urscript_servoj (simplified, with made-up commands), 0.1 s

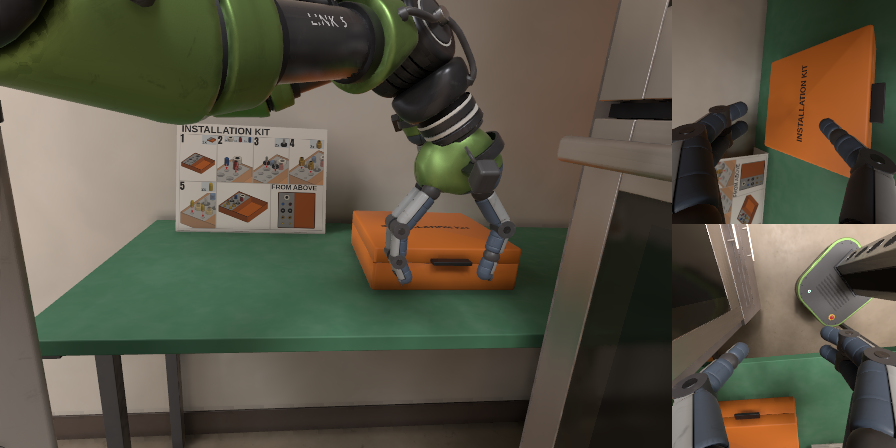R joints -6 -36 134 -30 -71 -131, 287 -251 183, 0 0 -100, -76 65 0, 79, tips 0 -49 145, 12 48 146, -12 48 146. L joints -33 14 98 1 -92 65, 599 -29 268, 75 19 -64, -46 -55 -70, 79, tips 0 49 146, 12 -48 147, -12 -48 146. Torso joints 799. Base. Camera -95 -440 343, 70 66 -27, 69 -72 5
right: servoj([-0.1052, -0.6339, 2.3454, -0.5155, -1.2327, -2.2797])
right: rq_move(95)
right: set_thumb([0.000, -0.049, 0.145])
right: set_index([0.012, 0.048, 0.146])
right: set_middle([-0.012, 0.048, 0.146])
left: servoj([-0.5816, 0.2428, 1.7145, 0.0210, -1.6021, 1.1371])
left: rq_move(94)
left: set_thumb([0.000, 0.049, 0.146])
left: set_index([0.012, -0.048, 0.147])
left: set_middle([-0.012, -0.048, 0.146])
set_torso([0.799])
set_base([0.000, 0.000, 0.0000])

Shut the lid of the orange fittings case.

halt
